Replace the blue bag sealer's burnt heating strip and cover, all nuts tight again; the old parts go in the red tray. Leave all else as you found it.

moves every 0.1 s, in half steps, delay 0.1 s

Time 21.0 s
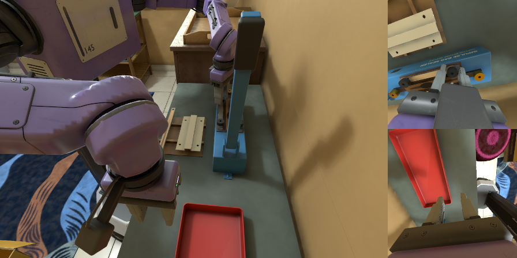C542 R482588287500600500401500512040e401514279 L522609405500600500570500571031e511542487

L500500500500542500500e498506501
L498498501500458500500
L498498501500396500500e502492499
L500498500500374500500
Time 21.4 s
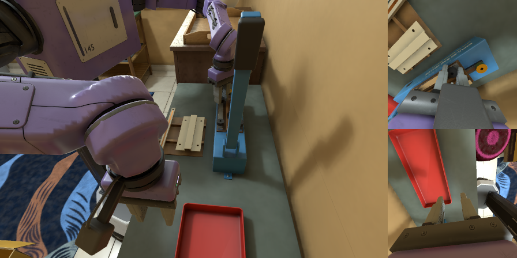C542 R482588287500600500401500512040e401514278 L522609405500600500568500573024e511542487

L500498500500368500500e503486498
L500498500500366500500
L500498500500366500500e502490499
L500498500500368500500
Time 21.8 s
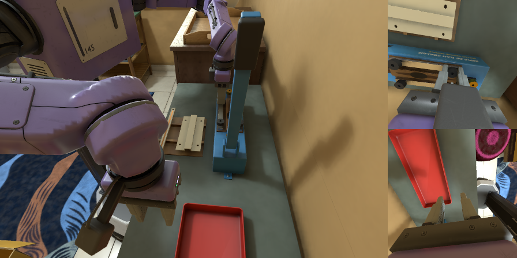C542 R482588287500600500401500512040e401514279 L522609405500600500494500600024e512539487

L500498500500368500500
L500498500500368500500e503482498
L500498500500368500500
L500498500500368500500e502488499
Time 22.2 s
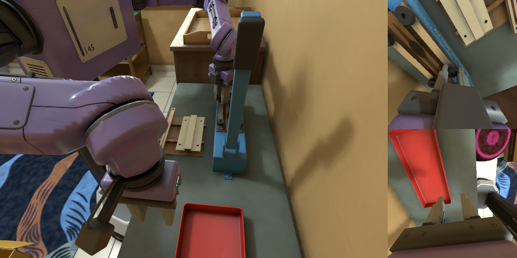C542 R482588287500600500401500512040e401514279 L522609405500600500424500565024e512536486

L500498500500368500500
L500498500500366500500e502484499
L500498500500366500500
L500498500500366500500e502484499
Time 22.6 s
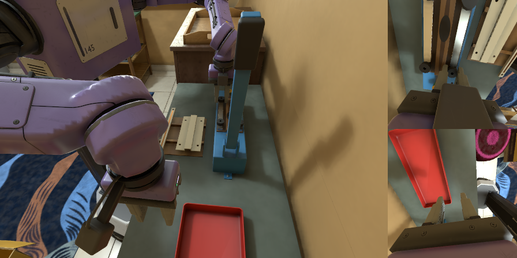C542 R482588287500600500401500512040e401514279 L522609405500600500401500490024e513533485

L500498500500368500500
L500498500500368500500e500488500
L500498500500368500500
L500498500500368500500e502486495
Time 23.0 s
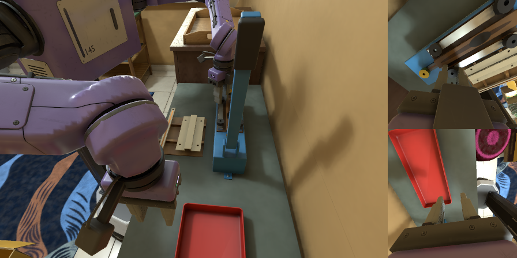C542 R482588287500600500401500512040e401514279 L522609405500600500439500421024e513531485

L500498500500368500500
L500498500500368500500e502482495
L500498500500368500500
L500498500500368500500e501482497
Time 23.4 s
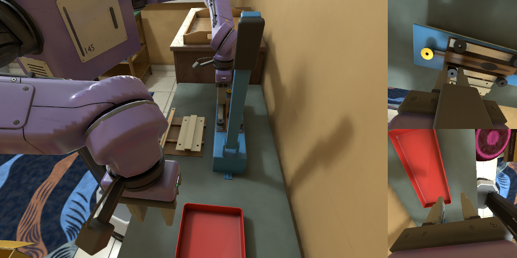C542 R482588287500600500401500512040e401514278 L522609405500600500514500401024e513527484

L500498500500368500500
L500498500500374500500e501482493
L500498500500412500500
L500498500500454500500
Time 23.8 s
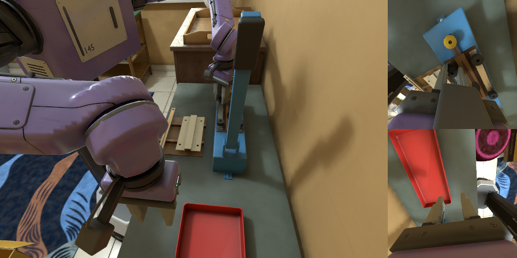C542 R482588287500600500401500512040e401514279 L522609405500600500577500436024e514524483

hold
hold
hold
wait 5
L500498500500546500510e499510507
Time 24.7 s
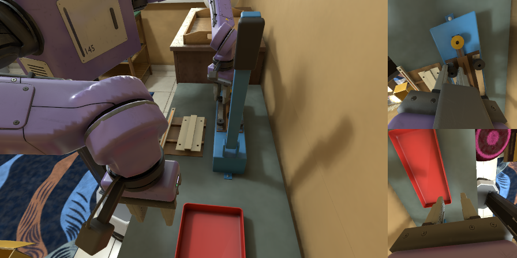C542 R482588287500600500401500512040e401514279 L522609405500600500581500441024e514524483

L500498500500590500508
L498498501500622500500e499520510
L498500501500630500500
L498500501500632500500e498522505
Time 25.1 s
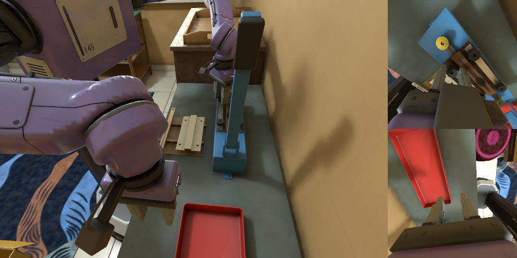C542 R482588287500600500401500512040e401513278 L522609405500600500531500405032e513527484

L500500500500632500500
L500500500500632500500e499522507
L500498500500632500500
L498500501500632500500e497522504
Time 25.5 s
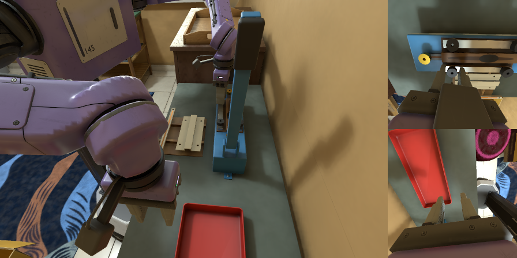C542 R482588287500600500401500512040e401514279 L522609405500600500453500412032e513530485

L500500500500632500500
L500502500500632500500e498520501
L500500500500634500500
L500500500500634500500e497520504
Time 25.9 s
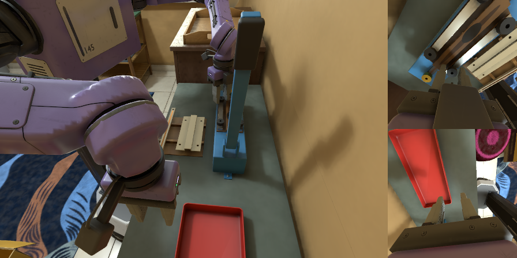C542 R482588287500600500401500512040e401513278 L522609405500600500404500473032e513533485

L500500500500632500500
L500500500500632500500e497520504
L500498500499632498500
L501500502499632498500e496520505
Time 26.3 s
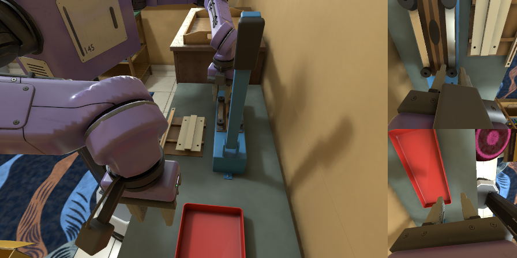C542 R482588287500600500401500512040e401514278 L522609405500600500414500551032e512536486

L500500500500632500500
L500500500500632500500e497516504
L500500500500632500500
L500500500500632500500e496520505
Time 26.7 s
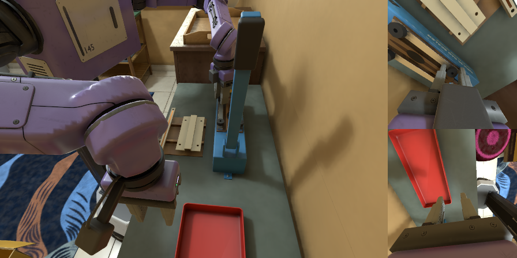C542 R482588287500600500401500512040e401514279 L522609405500600500477500597032e512539487

L500500500500632500500
L498500501500632500500
L498500501500632500500e496518505
L500500500500632500500
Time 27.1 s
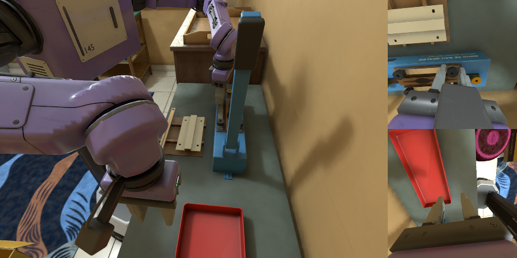C542 R482588287500600500401500512040e401514278 L522608405500600500554500584032e511541487

L500500500500618500487
L500500500498544501500e498506501
L500500500498458501500
L500500500500396500500e501492502
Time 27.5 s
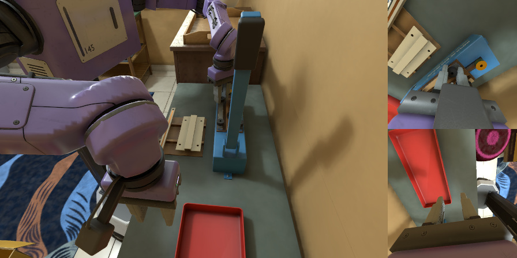C542 R482588287500600500401500512040e401514279 L522609405500600500580500560023e511543487

L500500500500372500500
L500500500500368500495e503484498
L500500500500368500500
L500500500500368500500e503484498
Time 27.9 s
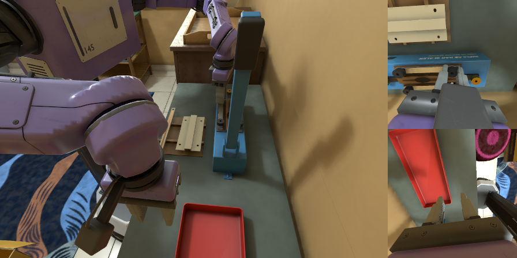C542 R482588287500600500401500512040e401514279 L522608405500600500515500599023e512540487

L500500500500368500500e502490499
L500500500500366500500
L500500500500366500500e503486496
L500500500500368500500
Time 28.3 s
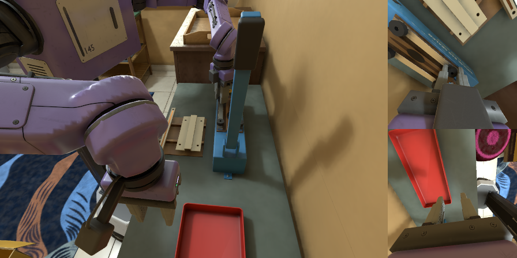C542 R482588287500600500401500512040e401514279 L522608405500600500438500579023e512537486

L500500500500368500500e503486496
L500498500500368500500
L498498501500368500500e502486499
L498498501500368500500
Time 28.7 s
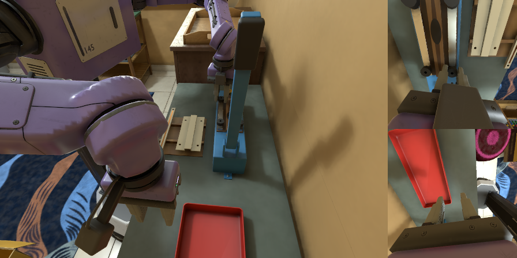C542 R482588287500600500401500512040e401514278 L522608405500600500401500510023e513534486

L498498501500368500500e502486499
L498498501500366500500
L498498501500366500500e501484497
L498498501500368500500
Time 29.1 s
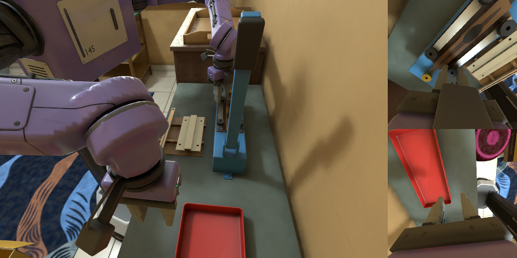C542 R482588287500600500401500512040e401514279 L522608405500600500424500435023e513531485

L498498501500368500500e502484495
L498498501500368500500
L498498501500368500500e501484497
L500498500500368500500
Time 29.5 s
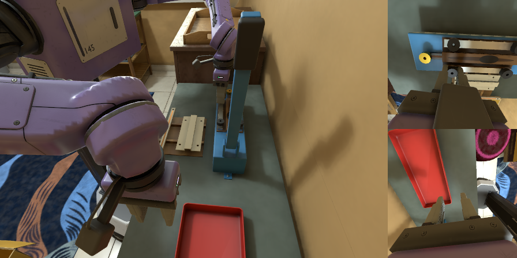C542 R482588287500600500401500512040e401514279 L522608405500600500494500400023e513528484

L500500500500368500500e501482497
L500500500500368500500
L500498500500374500500e501482493
L500496500500412500500
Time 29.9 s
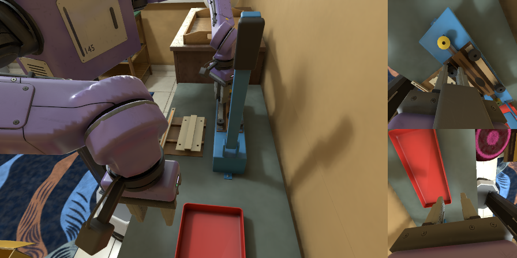C542 R482588287500600500401500512040e401514279 L522608405500600500568500426023e514524483

L500494500
L500490500500486500500
L500490500
L500492500
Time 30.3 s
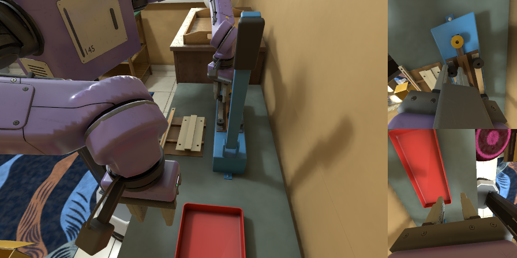C542 R482588287500600500401500512040e401514279 L522607405500600500581500441023e513523483

hold
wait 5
L498502501
hold
hold
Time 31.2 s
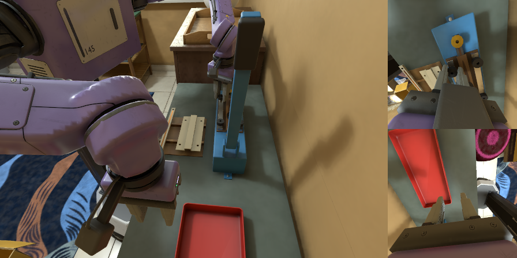C542 R482588287500600500401500512040e401514279 L522607405500600500581500441023e513523483

hold
L503480510500512500500
L507464521500528500500
L517464546500562500500e480500555
L525480569500592500500e473514570
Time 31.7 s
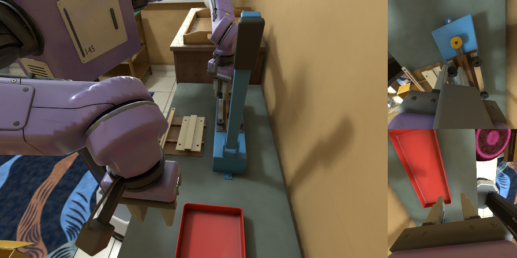C542 R482588287500600500401500512040e401514279 L523603407500600500574500433023e512522487

L530494586500612500500e466526579
L533500591500620500500e460528580
L531502592501624502500
L532502590502624499500
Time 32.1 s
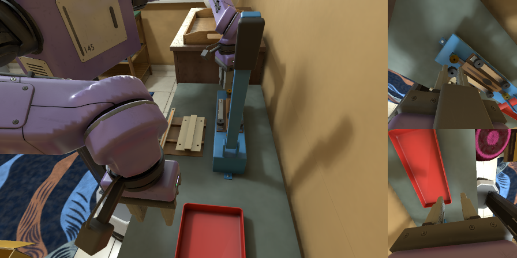C542 R482588287500600500401500512040e401514278 L528601421500600499517499401023e505526501

L532504585502624499500
L529512580502624499500
L522530568500624500500e469522538
Re500502500 L516546553500624500500e477526524
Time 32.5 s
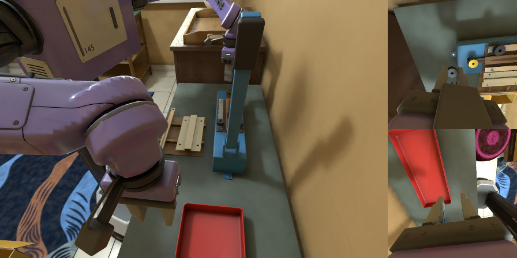C542 R482588287500600500401500512040e401514278 L534603436500600500445500417023e498529511

L511566535500624500500
L507578524502622499500
L503582514500610500500
L500578509499594498500
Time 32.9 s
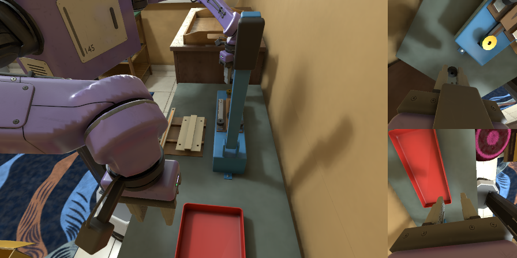C542 R482588287500600500401500512040e401514278 L536615442500600500403500476023e498533511

L500572504499560498500
L499566503499530498500
L498554501e506524490
L498538501500502500500e503518494
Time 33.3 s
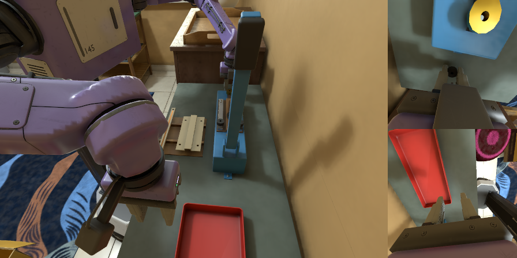C542 R482588287500600500401500512040e401514278 L536627443500600500401500511023e499536509

L500522500
hold
hold
hold
